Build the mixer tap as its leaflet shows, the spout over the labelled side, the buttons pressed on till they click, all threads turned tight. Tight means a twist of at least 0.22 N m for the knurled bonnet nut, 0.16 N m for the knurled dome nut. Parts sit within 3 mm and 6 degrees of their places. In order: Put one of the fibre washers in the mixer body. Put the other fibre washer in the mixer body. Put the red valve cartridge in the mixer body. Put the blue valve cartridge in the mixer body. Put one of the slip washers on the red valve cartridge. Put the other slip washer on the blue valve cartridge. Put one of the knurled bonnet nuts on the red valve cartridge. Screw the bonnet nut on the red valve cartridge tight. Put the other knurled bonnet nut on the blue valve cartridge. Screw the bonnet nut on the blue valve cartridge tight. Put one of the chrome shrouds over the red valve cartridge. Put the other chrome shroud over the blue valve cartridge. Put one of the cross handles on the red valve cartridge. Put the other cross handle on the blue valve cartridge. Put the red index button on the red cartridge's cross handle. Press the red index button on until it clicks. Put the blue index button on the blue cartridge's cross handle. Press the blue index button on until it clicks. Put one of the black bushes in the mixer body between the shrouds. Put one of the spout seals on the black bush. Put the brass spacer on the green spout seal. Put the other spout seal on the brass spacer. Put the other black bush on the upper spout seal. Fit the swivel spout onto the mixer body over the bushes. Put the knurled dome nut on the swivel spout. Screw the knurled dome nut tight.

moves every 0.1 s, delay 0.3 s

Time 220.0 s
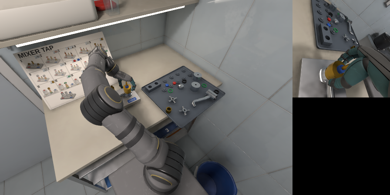C549 R472626378500600500599500486047t513509604i520569605m505569605e469569304 E466550

R500500501500429500500
R499501500500427500500
R499501500500427500500
R498501500500427500500
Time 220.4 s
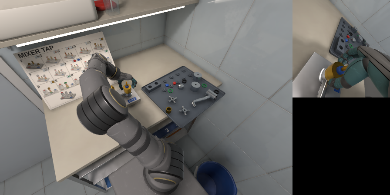C549 R473626378500600500586500551047t512509604i520569605m506569605e478556292 E466550

R498501500500430500500
R499500500500440501500
R499499500501452501500
R500499501501460501500
